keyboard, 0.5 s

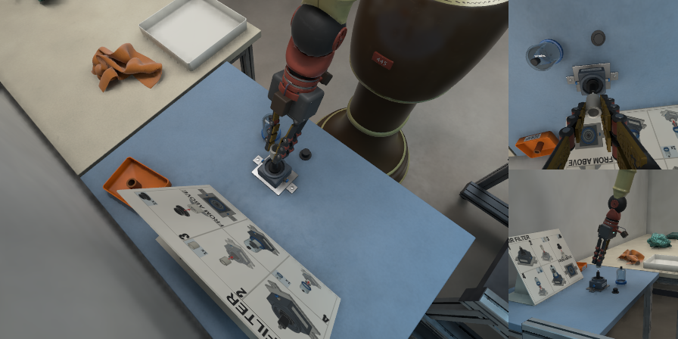R 13 579 323, -24 95 -23, 68 -1 -73, 25. Base. Camera 717, -6 90 42, 100 6 0

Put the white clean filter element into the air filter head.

> f3 x25
